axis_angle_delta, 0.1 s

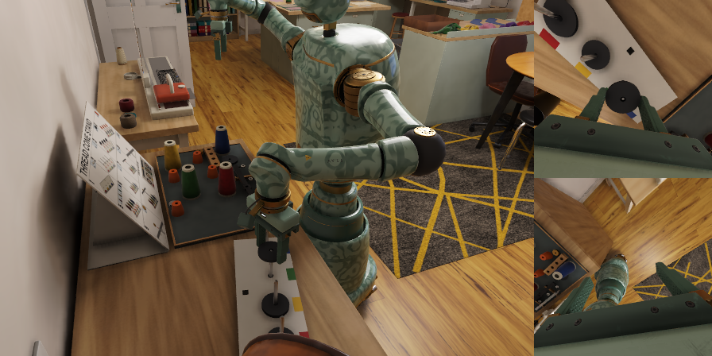R 360 -384 295, 0 0 -100, -34 -94 0, 110. L 412 518 104, 0 0 -100, 43 -90 0, 57. Base. Camera 581 1083 666, -23 -81 -54, -96 26 1

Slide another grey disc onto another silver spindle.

right position: 0.0 0.0 0.0
left position: 0.0 0.0 -2.1; rotation: 0.14 -0.99 -0.03 0.1; gripper: 4.7
base: 0.0 0.0 0.0
